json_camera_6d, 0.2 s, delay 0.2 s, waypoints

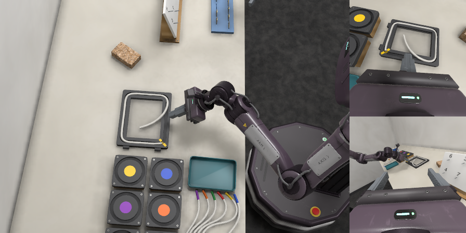R 218 -424 1603, -53 81 -25, -82 -43 37, 110. L -6 -6 1562, -76 32 56, -6 -90 44, 0. Camera 1467, 3 -44 -90
{"right": {"position": [0.218, -0.424, 1.603], "rotation": [-0.191, -0.402, -0.895, -0.823, -0.431, 0.369], "gripper": 0.110}, "left": {"position": [-0.006, -0.006, 1.562], "rotation": [-0.647, -0.297, -0.702, -0.061, -0.898, 0.436], "gripper": 0.000}}

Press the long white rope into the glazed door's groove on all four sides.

{"right": {"position": [0.218, -0.424, 1.603], "rotation": [-0.190, -0.401, -0.896, -0.823, -0.432, 0.368], "gripper": 0.110}, "left": {"position": [0.010, -0.026, 1.571], "rotation": [-0.643, -0.334, -0.689, 0.001, -0.900, 0.436], "gripper": 0.000}}
